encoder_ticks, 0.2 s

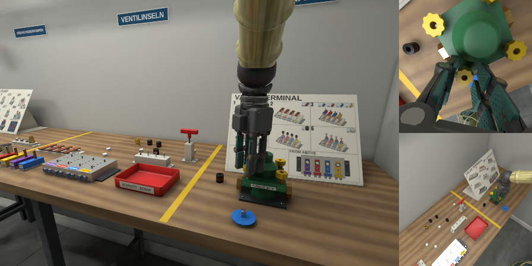R joints 150 1 14 90 -8 -61 51, 783 -103 111, -1 1 -100, -57 -82 0, 30. Torso joints 417. Base. Camera 313 -227 321, 84 48 -26, 50 -87 -1
3753,2057,2208,3075,1953,1356,2624,30,417,0,0,2048

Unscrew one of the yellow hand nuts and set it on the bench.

3773,2054,2212,3107,1958,1370,2631,30,417,0,0,2048
